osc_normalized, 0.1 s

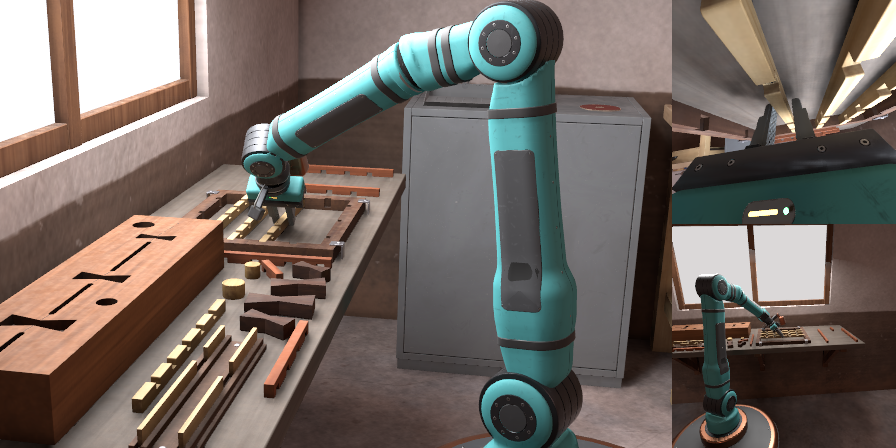R 508 -455 23, -11 -63 -77, 99 -16 0, 23. Camera 369 1407 546, 2 -96 -28, -100 -2 1

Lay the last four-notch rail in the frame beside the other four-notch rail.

[0.000, 0.000, 0.000, 0.000, 0.000, 0.000, 0.49]
